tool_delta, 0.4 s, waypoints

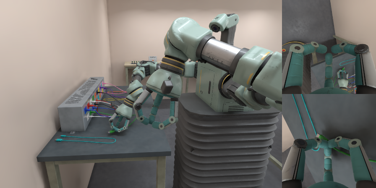R -146 464 838, -47 84 -27, 73 54 42, 0, tips 0 -8 132, 6 1 133, -7 1 133. L 20 218 420, -35 93 -14, -85 -38 -36, 12, tips 0 14 132, 12 -7 132, -12 -7 133. Base. Camera 487, 0 30 95, 100 2 0

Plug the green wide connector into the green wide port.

R500492487500500500520t500517484i474488471m526489473 L500500500500500500501t500500500i500500500m500500501
